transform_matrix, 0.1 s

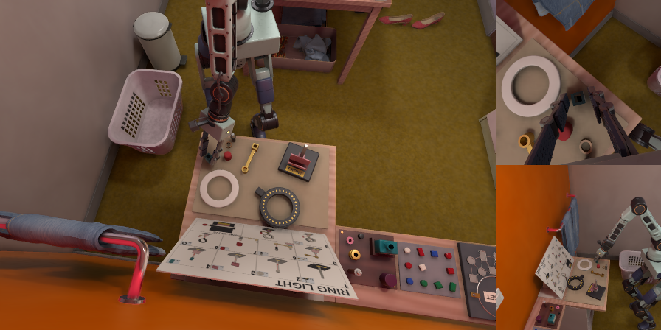R 464 -178 833, 26 -34 -90, -79 -61 0, 39. Base. Camera 831 -93 1648, -35 5 -94, 20 98 -2
matrix: 0.553 -0.790 0.265 0.464 -0.711 -0.613 -0.345 -0.178 0.435 0.003 -0.901 0.833; gripper: 0.039
base: 0.000 0.000 0.000

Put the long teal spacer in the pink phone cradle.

matrix: 0.553 -0.790 0.265 0.464 -0.710 -0.613 -0.345 -0.178 0.435 0.003 -0.900 0.832; gripper: 0.016
